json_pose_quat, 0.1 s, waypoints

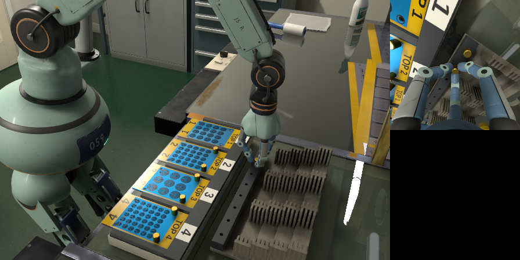R 496 77 828, 0 0 -100, 100 -5 0, 11, tips 0 -13 147, 13 7 147, -11 7 148. Base. Camera 613 -677 1428, -29 77 -57, 93 36 1
{"arm": {"position": [0.496, 0.077, 0.828], "rotation": [0.001, 0.726, 0.688, 0.001], "gripper": 0.011, "thumb": [0.000, -0.013, 0.147], "index": [0.013, 0.007, 0.147], "middle": [-0.011, 0.007, 0.148]}, "base": [0.000, 0.000, 0.000]}

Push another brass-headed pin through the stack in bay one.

{"arm": {"position": [0.488, 0.080, 0.857], "gripper": 0.000, "thumb": [0.000, -0.006, 0.143], "index": [0.003, 0.002, 0.141], "middle": [-0.001, 0.000, 0.141]}}
